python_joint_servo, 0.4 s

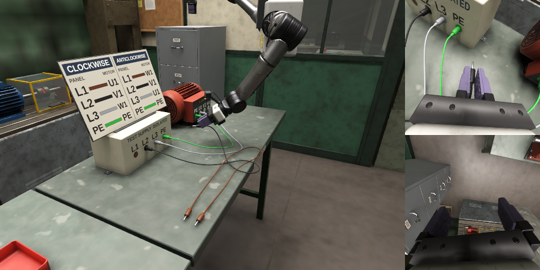R joints 134 42 -118 83 -60 97 -145, 541 -304 1428, 0 0 -100, 0 100 0, 94. L joints 14 91 -72 105 -54 -32 -35, 369 579 964, 83 9 -54, 11 -99 0, 12. Torso joints 493. Camera 238 1609 1374, 11 -90 -41, -99 -12 0
right.servo_j([2.338, 0.739, -2.068, 1.457, -1.040, 1.696, -2.531])
right.gripper.move(0.094)
left.servo_j([0.236, 1.595, -1.252, 1.835, -0.935, -0.550, -0.603])
left.gripper.move(0.012)
torso.move(0.493)

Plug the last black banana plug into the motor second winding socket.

left.servo_j([0.200, 1.578, -1.263, 2.047, -0.919, -0.628, -0.809])
left.gripper.move(0.000)
